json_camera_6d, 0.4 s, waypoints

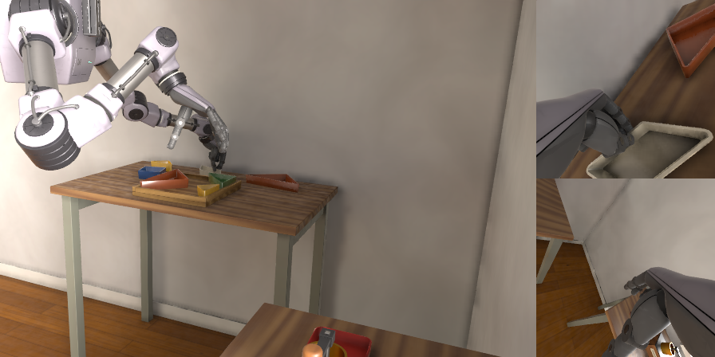R -165 -76 1093, -5 100 -1, 98 5 18, 96, tips 15 -12 123, 26 105 124, 5 106 125, -16 106 122, -40 102 103. L -231 -43 2093, -12 98 16, -72 2 -70, 0, tips 15 -40 124, 21 -53 125, 5 -52 125, -11 -40 61, -27 -38 56. Base. Camera 489, 5 -97 -23
{"right": {"position": [-0.165, -0.076, 1.093], "rotation": [-0.180, -0.001, 0.984, 0.982, 0.052, 0.180], "gripper": 0.096, "thumb": [0.015, -0.012, 0.123], "index": [0.026, 0.105, 0.124], "middle": [0.005, 0.106, 0.125], "ring": [-0.016, 0.106, 0.122], "little": [-0.040, 0.102, 0.103]}, "left": {"position": [-0.231, -0.043, 2.093], "rotation": [0.685, 0.198, -0.701, -0.718, 0.021, -0.696], "gripper": 0.000, "thumb": [0.015, -0.040, 0.124], "index": [0.021, -0.053, 0.125], "middle": [0.005, -0.052, 0.125], "ring": [-0.011, -0.040, 0.061], "little": [-0.027, -0.038, 0.056]}, "base": [0.000, 0.000, 0.000]}

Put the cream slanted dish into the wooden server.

{"right": {"position": [-0.165, -0.076, 1.093], "rotation": [-0.180, 0.000, 0.984, 0.982, 0.052, 0.180], "gripper": 0.096, "thumb": [0.015, -0.012, 0.123], "index": [0.026, 0.105, 0.124], "middle": [0.005, 0.106, 0.125], "ring": [-0.016, 0.106, 0.122], "little": [-0.040, 0.102, 0.103]}, "left": {"position": [-0.230, -0.066, 2.088], "rotation": [0.685, 0.197, -0.701, -0.718, 0.020, -0.696], "gripper": 0.000, "thumb": [0.021, -0.074, 0.104], "index": [0.019, -0.034, 0.116], "middle": [0.005, -0.035, 0.115], "ring": [-0.011, -0.041, 0.057], "little": [-0.027, -0.039, 0.053]}, "base": [0.000, 0.000, 0.000]}
